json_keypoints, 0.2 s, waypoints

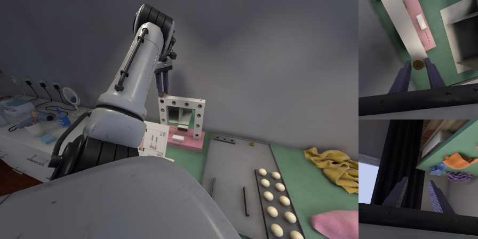R 527 -310 234, 78 -38 -50, 44 90 0, 56. L 308 724 311, 0 0 -100, -85 -53 0, 37. Base. Head 65 33. Camera 108 81 567, 35 76 -55, 91 -42 0
{"right": {"points": [433.7, -264.2, 293.9, 510.5, -343.8, 233.9, 543.6, -275.6, 233.6]}, "left": {"points": [308.2, 724.1, 431.2, 283.9, 709.3, 311.2, 332.5, 739.5, 311.2]}, "base": [0.0, 0.0, 0.000], "head": [1.135, 0.577]}

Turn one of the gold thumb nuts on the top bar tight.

{"right": {"points": [433.5, -263.7, 294.4, 510.3, -343.5, 234.7, 543.4, -275.3, 234.2]}, "left": {"points": [308.4, 724.1, 431.6, 293.0, 700.1, 311.6, 323.3, 748.7, 311.7]}, "head": [1.133, 0.577]}
